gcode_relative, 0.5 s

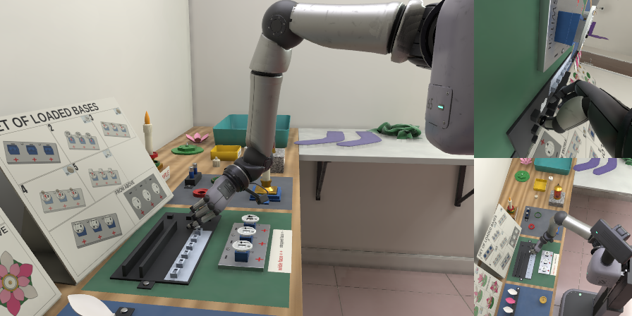R 520 -208 16, 78 0 -63, 0 100 0, 19, tips 13 17 104, 13 61 105, 5 37 60, -8 34 53. Base. Camera 304 532 353, 16 -96 -25, -99 -16 -1

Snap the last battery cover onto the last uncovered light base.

G91 G1 X0.4 Y0.1 Z13.4 A-0.2 B1.5 C0.0 S20.2
M100 (index) 0.0 1.0 1.0
M100 (middle) 0.0 -0.1 1.6
